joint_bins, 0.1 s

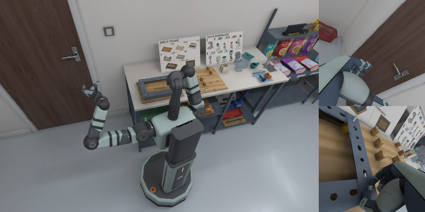R joints 159 -8 2 131 27 -10 58, 422 -295 882, 0 1 -100, 48 -87 -1, 4, tips 14 26 90, 16 48 92, 6 37 60, -8 34 53. L joints 159 83 79 125 85 21 61, 463 397 1181, 93 -38 -5, -34 -88 34, 81, tips 13 10 103, 18 -89 104, 3 -89 105, -11 -90 102. Torso joints 600. Base. Camera -537 438 2081, 55 -31 -77, -45 -89 4

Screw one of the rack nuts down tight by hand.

128 128 128 128 128 128 128 26 125 128 127 130 128 128 128 128 128 128 128 128 128 128 128 128 128 128 128 255 128 128 128 128 128 128 128 128 128 128 128 128 128 128 128 128
